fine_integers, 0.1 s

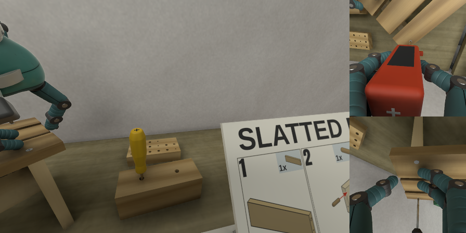R 383 238 973, 40 34 -85, -78 62 -13, 30, tips 0 -24 145, 12 23 146, -12 23 147. L 461 380 1096, 2 -8 -100, -22 97 -8, 34, tips 0 22 142, 12 -29 146, -12 -29 147. Base. Head 0 22. Camera 199 -1 1071, 93 0 -37, 0 -100 0
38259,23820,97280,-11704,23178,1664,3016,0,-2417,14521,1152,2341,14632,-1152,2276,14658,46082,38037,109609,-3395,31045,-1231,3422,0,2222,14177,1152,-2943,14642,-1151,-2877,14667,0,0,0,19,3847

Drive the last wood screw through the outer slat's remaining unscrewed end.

38359,23831,96672,-11783,23215,1561,3347,0,-2457,14546,1152,2861,14827,-1152,2310,14667,46062,38239,107596,-3082,31281,-1175,1928,0,-1860,11675,1151,1237,12806,-1151,1192,12949,2,1,0,26,3847
